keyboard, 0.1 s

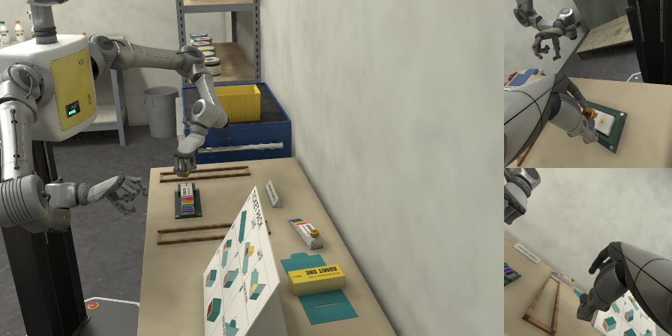R -348 720 1399, 78 63 1, 62 -77 12, 28, tips 15 20 122, 17 81 124, 7 47 80, -11 44 71. L -251 772 1710, 0 100 0, 52 1 85, 10, tips 17 -33 122, 18 -69 124, 7 -48 68, -11 -46 60. Base. Camera 856, -1 40 92, 100 2 0

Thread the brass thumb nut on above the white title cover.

R> x1 L> f4 w1 x10 thumb 0 0 -1
